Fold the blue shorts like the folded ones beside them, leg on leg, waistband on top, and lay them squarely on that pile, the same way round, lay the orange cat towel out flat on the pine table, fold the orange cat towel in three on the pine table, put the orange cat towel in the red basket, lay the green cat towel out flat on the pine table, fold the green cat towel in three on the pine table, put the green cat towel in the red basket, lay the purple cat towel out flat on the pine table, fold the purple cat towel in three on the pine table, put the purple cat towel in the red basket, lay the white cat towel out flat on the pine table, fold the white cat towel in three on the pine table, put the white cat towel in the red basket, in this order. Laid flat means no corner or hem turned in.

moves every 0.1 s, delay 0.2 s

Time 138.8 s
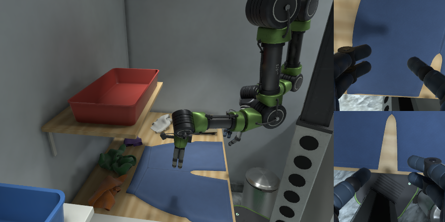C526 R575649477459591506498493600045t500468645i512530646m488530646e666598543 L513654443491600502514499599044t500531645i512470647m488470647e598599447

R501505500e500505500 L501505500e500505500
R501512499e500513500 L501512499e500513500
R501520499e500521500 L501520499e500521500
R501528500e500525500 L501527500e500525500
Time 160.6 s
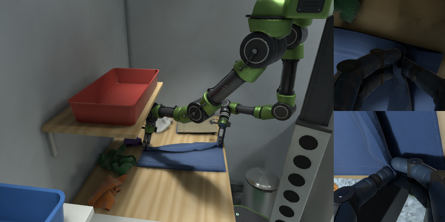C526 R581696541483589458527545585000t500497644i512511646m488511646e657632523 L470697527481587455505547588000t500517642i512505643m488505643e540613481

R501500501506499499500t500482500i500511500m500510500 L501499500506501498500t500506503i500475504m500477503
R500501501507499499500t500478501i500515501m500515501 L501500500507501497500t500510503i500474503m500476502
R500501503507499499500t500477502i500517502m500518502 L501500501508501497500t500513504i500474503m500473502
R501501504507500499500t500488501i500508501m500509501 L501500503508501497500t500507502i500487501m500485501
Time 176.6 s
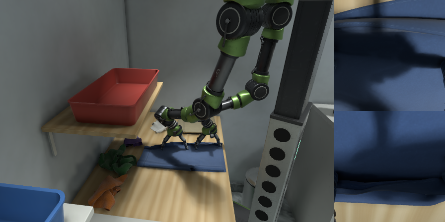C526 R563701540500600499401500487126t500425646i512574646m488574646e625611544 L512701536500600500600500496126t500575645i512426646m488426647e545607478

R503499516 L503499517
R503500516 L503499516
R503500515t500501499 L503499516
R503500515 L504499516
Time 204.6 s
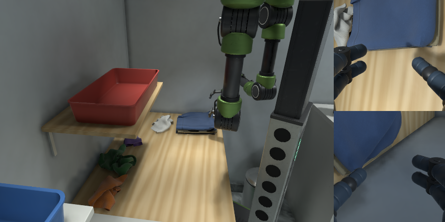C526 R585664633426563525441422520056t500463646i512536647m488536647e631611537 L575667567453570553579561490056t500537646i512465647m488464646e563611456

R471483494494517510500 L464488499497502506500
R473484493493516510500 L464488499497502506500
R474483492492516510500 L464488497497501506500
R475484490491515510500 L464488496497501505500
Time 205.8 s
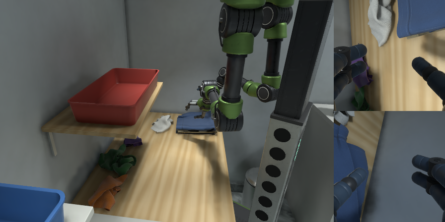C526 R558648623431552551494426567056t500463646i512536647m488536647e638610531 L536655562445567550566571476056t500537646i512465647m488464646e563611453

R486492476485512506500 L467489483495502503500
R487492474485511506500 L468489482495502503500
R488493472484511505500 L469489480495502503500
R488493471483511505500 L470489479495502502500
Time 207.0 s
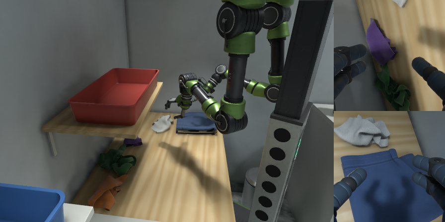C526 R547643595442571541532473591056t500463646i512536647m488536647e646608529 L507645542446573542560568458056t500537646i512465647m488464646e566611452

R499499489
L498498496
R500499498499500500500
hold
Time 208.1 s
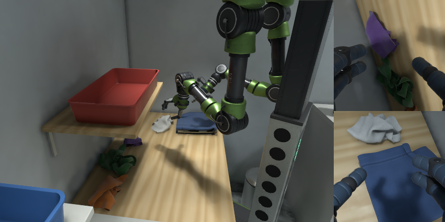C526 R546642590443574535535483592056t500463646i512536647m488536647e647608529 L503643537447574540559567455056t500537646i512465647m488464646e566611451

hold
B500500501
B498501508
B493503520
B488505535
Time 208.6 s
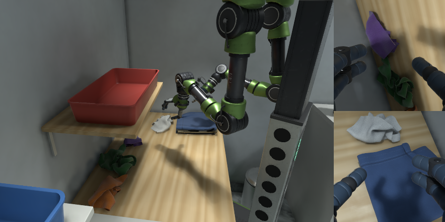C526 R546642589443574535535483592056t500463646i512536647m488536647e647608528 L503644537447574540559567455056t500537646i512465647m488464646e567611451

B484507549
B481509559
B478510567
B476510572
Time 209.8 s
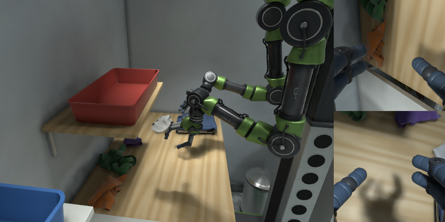C526 R523642528433574505488483598056t500463646i512536647m488536647e640608521 L509643462434574511573567488056t500537646i512465647m488464646e604611415

hold
hold
hold
hold
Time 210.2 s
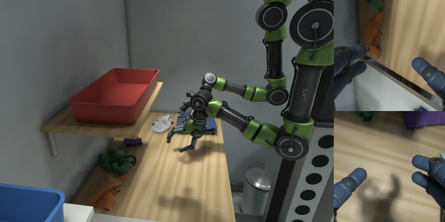C526 R522642523433574503485483597056t500463646i512536647m488536647e640608521 L511643457434574509574567490056t500537646i512465647m488464646e608611414

hold
R502500499 L502500499
R501505500e500506500 L501505500e500506500
R500512500e500513500 L500512500e500513500
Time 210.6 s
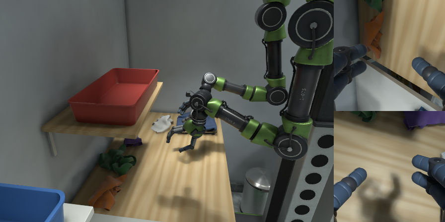C526 R522642524433574503485483597056t500463646i512536647m488536647e640608521 L510643457434574509574567490056t500537646i512465647m488464646e608611414

R500520500e500521500 L500520500e500521500
R501527500e500525500 L500527500e500525500
R501531500e501527500 L501531500e501527499
R501531500e501527500 L501531500e501527499
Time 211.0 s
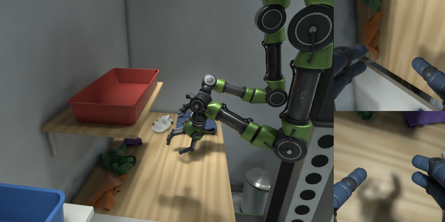C526 R522646524433574503485483597056t500463646i512536647m488536647e640611521 L510647457434574509574567490056t500537646i512465647m488464646e608614414

R501529499e500526500 L502529500e501526499
R501526499e500526500 L501527499e501526500
R501525500e500526500 L501526499e500526500
R501525500e500526500 L501525499e500526500
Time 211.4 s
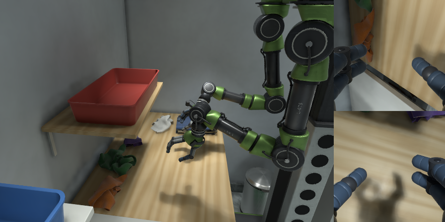C526 R522656524433574503485483597056t500463646i512536647m488536647e640621521 L510658457434574509574567490056t500537646i512465647m488464646e608623414

R501525500e500526500 L501524500e500526500
R501525500e500526500 L501525500e500526500
R501525500e500526500 L501525500e500526500
R501524500e500526500 L501525500e500526500
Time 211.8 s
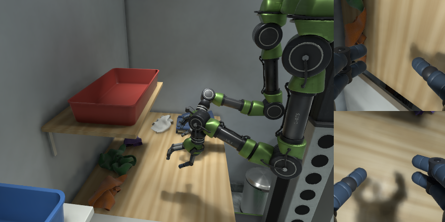C526 R522665524433574503485483597056t500463646i512536647m488536647e640629521 L510667457434574509574567490056t500537646i512465647m488464646e608632414

R501524499e500526500 L501524500e500526500
R501521499e499526500 L501521500e499526501
R501516500e499523500 L501515500e498523501
L501508500
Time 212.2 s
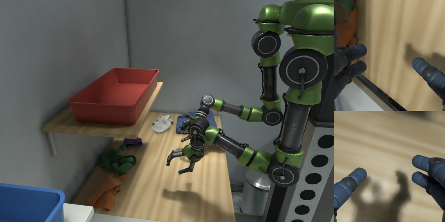C526 R522675524433574503485483597056t500463646i512536647m488536647e640641521 L511677457434574509574567490056t500537646i512465647m488464646e608643414

hold
hold
R501500499 L500501500t500499500i500501500m500501500
L493501502t500496499i500503500m500502500
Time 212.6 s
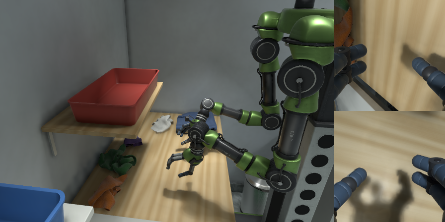C526 R522678524433574503485483597056t500463646i512536647m488536647e640644521 L510679457434574509574567490056t500537646i512465647m488464646e608647414

L484502505t500486497i500510499m500510499
L472503509t500495500i500503500m500503500
L462505512t500501500i500499500
L456506514t500506502m500497501
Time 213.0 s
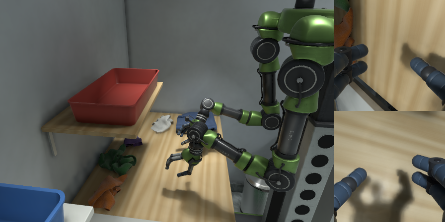C526 R522678524433574503485483597056t500463646i512536647m488536647e640644521 L508680458434574509574567490049t500533645i512468646m488466646e606647415

L454506515
L455506515i500499500
L455505515
L455505515
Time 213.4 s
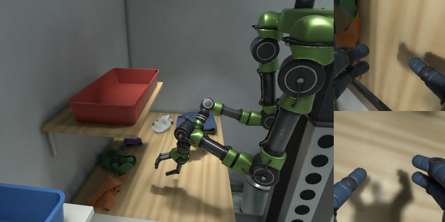C526 R522678524433574503485483597056t500463646i512536647m488536647e640644521 L492682463434574509574567490050t500534646i512467646m488467647e590646423

L455505514
L458505513500501500500
L463504512
L471503510
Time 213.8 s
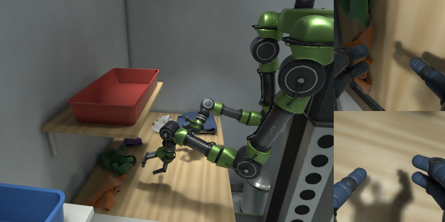C526 R522678524433574503485483597056t500463646i512536647m488536647e640644521 L478684468434574509574567490050t500534646i512467646m488467647e579643428

L480502507
L489501504
hold
L499499500
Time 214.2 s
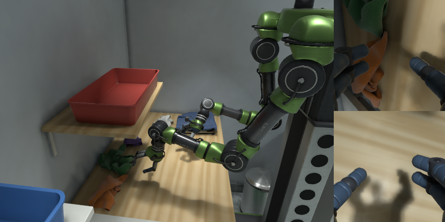C526 R522678524433574503485483597056t500463646i512536647m488536647e640644521 L467686471434575509574567489050t500534646i512467646m488467647e569639432

hold
hold
L498502499t500495499i500505500m500505499
L494505499500500499500
L488508498500500497500t500498499i500501500m500501500
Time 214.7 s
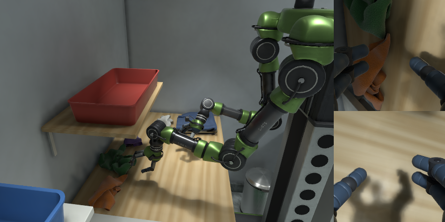C526 R522678524433574503485483597056t500463646i512536647m488536647e640644521 L465686472434575509574567489050t500534646i512467646m488467647e567639433

L484510498500500496500t500491498i500506499m500506499
L481511498500500496500t500499500i500501500m500501500
L481512499500500496500t500492499i500507499m500506499
L481512500500500496500t500503501i500499501m500499501
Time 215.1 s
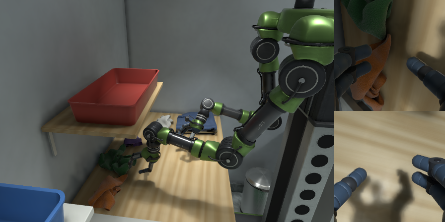C526 R522678524433574503485483597056t500463646i512536647m488536647e640644521 L462689471436576509576565489042t500529645i512471646m488471646e563637434

L481512499499500496500
L480511499499500496500
L480511500499500495500
L481510500500500495500
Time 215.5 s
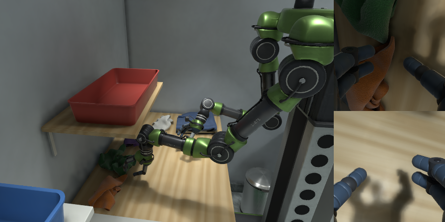C526 R522678524433574503485483597056t500463646i512536647m488536647e640644521 L454694471440580509579560489038t500528645i512473647m488473647e552630437

L484508500500500496500
L487506500500500497500
L491504500
hold
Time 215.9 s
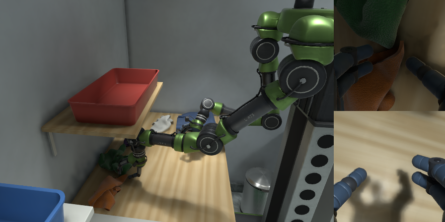C526 R522678524433574503485483597056t500463646i512536647m488536647e640644521 L448697471444583508582556489040t500529645i512472647m488472647e544623439

L499500499500500499500
hold
hold
hold
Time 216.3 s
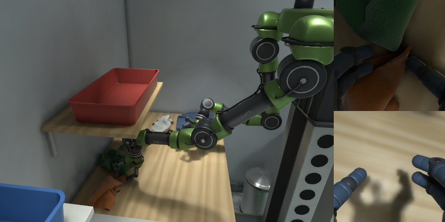C526 R522678524433574503485483597056t500463646i512536647m488536647e640644521 L446698471446584508583555489040t500529645i512472647m488472647e540619440

Lt500496500i500505500m500505500
L501500500i500506500
L501501500t500496500m500505500
L501501499t500496500i500506500m500505500
L501501499t500496500i500506500m500505500
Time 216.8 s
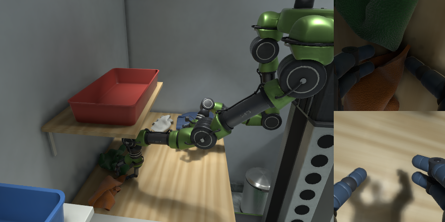C526 R522678524433574503485483597056t500463646i512536647m488536647e640644521 L446699471446584508583554489034t500526645i512475647m488475647e539619440

L501501499t500496500i500506500m500505500
L501502499t500496501i500506500m500506500
L501502499t500496501i500506500m500505500
L501503499t500495500i500506500m500506500
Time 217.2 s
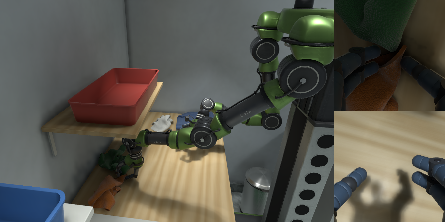C526 R522678524433574503485483597056t500463646i512536647m488536647e640644521 L446699471446584508583554489024t500522645i512482647m488481647e539618440

L501503499t500495500i500506500m500506500
Lt500495500i500506500m500506500
Lt500496500i500506499m500506499
L501501500t500496500i500506499m500506499
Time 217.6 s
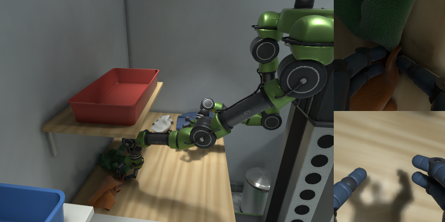C526 R522678524433574503485483597056t500463646i512536647m488536647e640644521 L446700471446584508583554489011t500515645i512488647m488487647e538618440

L501501500t500495500i500506500m500506500
hold
Lt500500499i500507499m500507499
Lt500498499i500505498m500504498
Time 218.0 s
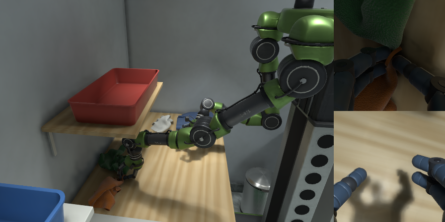C526 R522678524433574503485483597056t500463646i512536647m488536647e640644521 L446701471446584508583555489003t500512646i512493648m488491648e538618440

Lt500486494i500513494m500513494
Lt500474486i500521488m500521488
Lt500466479i500527483m500528484
hold
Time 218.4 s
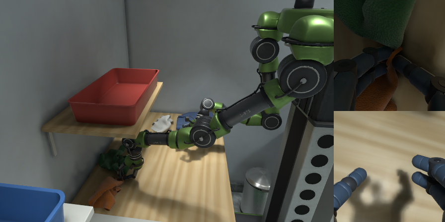C526 R522678524433574503485483597056t500463646i512536647m488536647e640644521 L446701471446584508583555489001t500511646i512495648m488492648e538617440

hold
L501499499
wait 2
L504496499500500501500
L508491497500500503500
L515485495500500505500
L523479493500500507500
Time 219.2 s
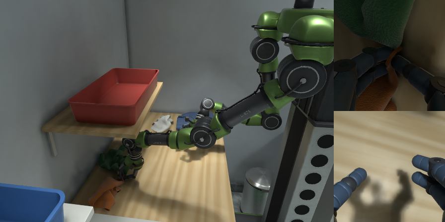C526 R522678524433574503485483597056t500463646i512536647m488536647e640644521 L446701471446584508583555489000t500511645i512495647m488493647e539618440

L529475493501500508500
L534475493501500509500
L536478494501500509500
L538481495501500509500
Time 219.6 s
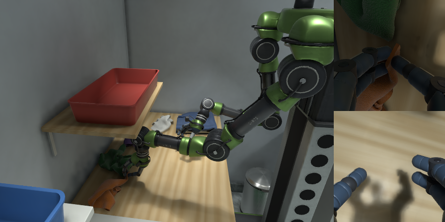C526 R522678524433574502485483597056t500463646i512536647m488536647e640644521 L455693469438578509577562489000t500510645i512495647m488493647e556633435

L539482495501500509500
L539483495502499509500t500468480
L539483495502499509500
L538482496502500509500
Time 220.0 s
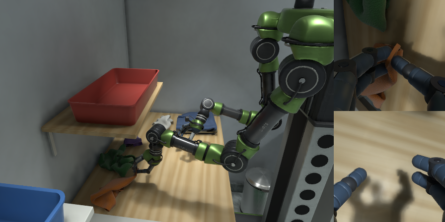C526 R522678524433574503485483597056t500463646i512536647m488536647e640644521 L466687467432572509572569489000t500510645i512495647m488493647e569640431

L537481496501500509500
L536479497501500509500
L535477498501500509500
L534476499501500508500
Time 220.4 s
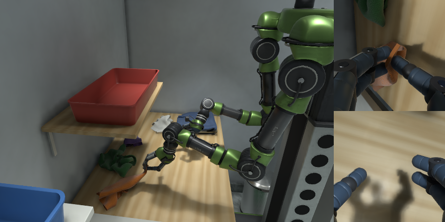C526 R522678524433574503485483597056t500463646i512536647m488536647e640644521 L480680466424564511563577491000t500510645i512495647m488493647e588646424

L534475500501500508500
L533474501501500508500
L531472502501500508500
L529470503501500508500
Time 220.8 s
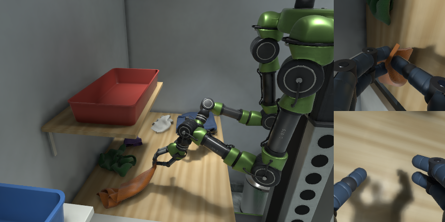C526 R522678524433574503485483597056t500463646i512536647m488536647e640644521 L491671466418556511555583492000t500510645i512495647m488493647e599647419

L527469503501500507500
L525468503501500507500
L523468502501500507500
L519469502501500506500
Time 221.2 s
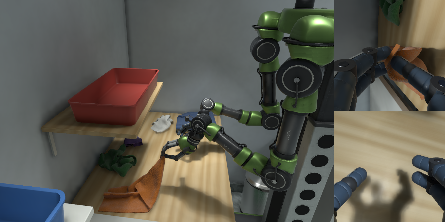C526 R522678524433574503485483597056t500463646i512536647m488536647e640644521 L500662467414550512549587493000t500510645i512495647m488493647e605647415

L515474502501500505500
L510479502501500504500
L507487502
L504493500
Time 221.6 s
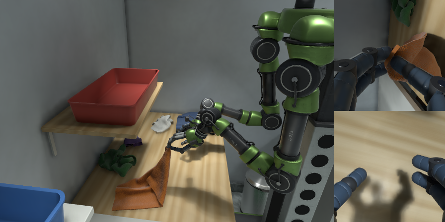C526 R522678524433574503485483597056t500463646i512536647m488536647e640644521 L506652468411544512543590493000t500510645i512495647m488493647e608647412

L502497500
hold
hold
hold
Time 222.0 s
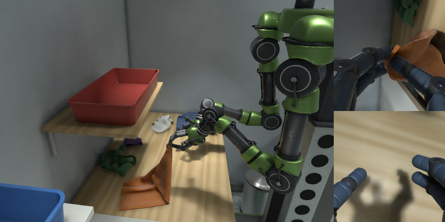C526 R522678524433574503485483597056t500463646i512536647m488536647e640644521 L507650468410542512542591494000t500510644i512495647m488493647e608647412

R501498500 L501498500
R501494500e500494500 L501493500e500494500
R501487500e500488500 L501487500e500488500
R501480500e500480500 L501480500e501480499
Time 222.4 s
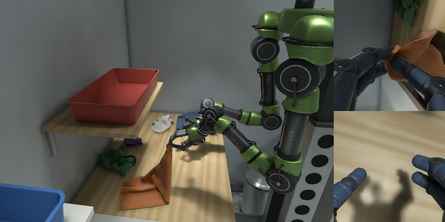C526 R522678524433574503485483597056t500463646i512536647m488536647e640644521 L507649468410542512542591494000t500510644i512495647m488493647e608647412

R501475500e500476500 L501475499e500476500
R501469499e499474500 L501470499e499474501
R501467499e499474500 L501468499e498474502
R500469499e499474500 L501469500e499474501
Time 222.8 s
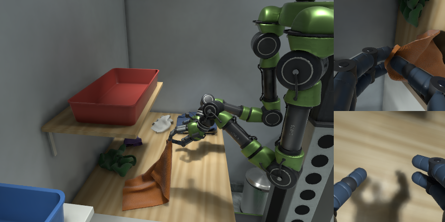C526 R522670524433574503485483597056t500463646i512536647m488536647e640636521 L507641468410542512542591494000t500510644i512495647m488493647e608639412

R500472500e499474500 L501471500e500474500
R501473500e500474500 L501473500e500474500
R501474500e500474500 L501474500e500474500
R501474500e500474500 L501474500e500474500
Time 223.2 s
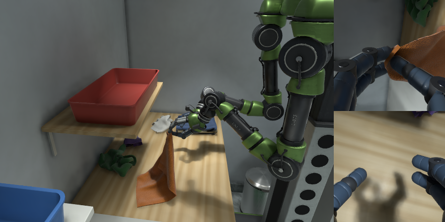C526 R522661524433574503485483597056t500463646i512536647m488536647e640630521 L507632468410542512542591494000t500510644i512495647m488493647e608632412

R501473500e500474500 L501473500e500474500
R501474500e500474500 L501474499e501474499
R501473500e500474500 L501473499e501474499
R501474499e500474500 L501473499e501474499
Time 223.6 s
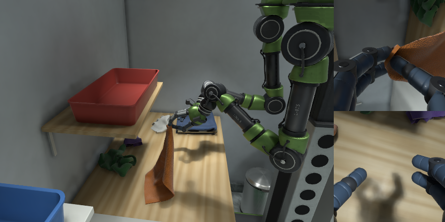C526 R522651524433574503485483597056t500463646i512536647m488536647e640619521 L507622468410542512542591494000t500510644i512495647m488493647e607621412

R501473499e500474500 L501473500e500474500
R501474499e500474500 L501474500e500474500
R501473500e500474500 L501473500e500474500
R501474500e500474500 L501473500e501474499
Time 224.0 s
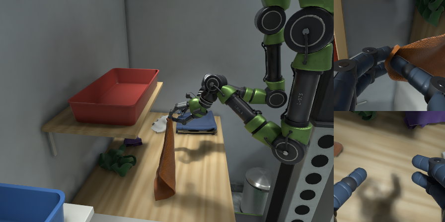C526 R522643524433574503485483597056t500463646i512536647m488536647e640612521 L507614468410542512542591494000t500510644i512495647m488493647e608615412

R501473500e500474500 L501473500e501474499
R501474500e500474500 L501474499e501474499
R501475500e500474500 L501476499e501474499
R501479499e501474500 L501479499e503474498
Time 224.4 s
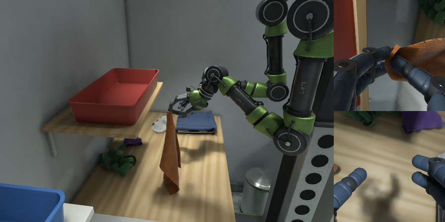C526 R522633524433574503485483597056t500463646i512536647m488536647e640601521 L507604468410542512542591494000t500510644i512495647m488493647e607603412

R501485499e501479500 L501485500e503479497
L502491500
hold
R501498500
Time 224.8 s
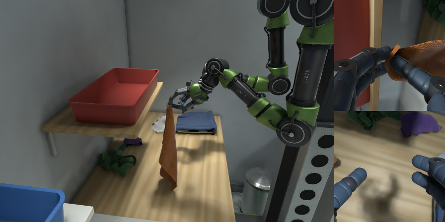C526 R522627524433574503485483597056t500463646i512536647m488536647e640594521 L507599468410542512542591494000t500510644i512495647m488493647e608597412

R501498500
hold
hold
hold
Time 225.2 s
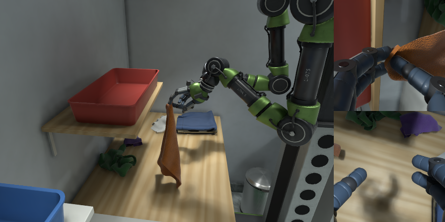C526 R522627524433574503485483597056t500463646i512536647m488536647e640593521 L507598468410542512542591494000t500510644i512495647m488493647e608596412

hold
hold
hold
hold
